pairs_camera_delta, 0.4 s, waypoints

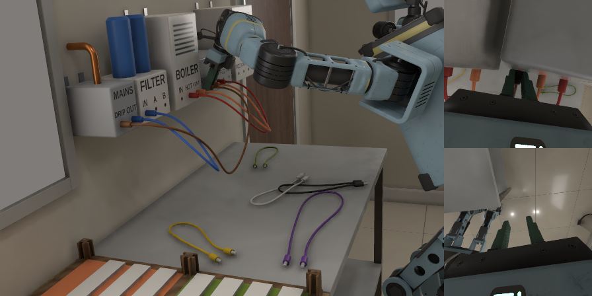R 632 -247 2063, 7 96 27, 28 -28 92, 35. L -41 -198 1655, -36 83 43, 39 -29 88, 14. Base. Camera 613, -7 -96 -28

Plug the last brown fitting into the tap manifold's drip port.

R: position x=+0 y=+0 z=+0 | L: rotation rx=-0.5 ry=+0.1 rz=-0.1 grip=+22 | base forward=+0 left=+0 turn_left=+0.0
